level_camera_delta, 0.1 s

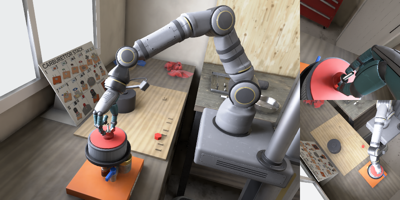R -88 401 511, 11 99 -9, -66 0 -75, 12, tips 12 22 104, 12 56 105, 5 36 62. Base. Camera 1430, 4 49 87, 100 -9 0

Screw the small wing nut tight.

R500499500500496500498t512501499i499502499m500500500 B500500500
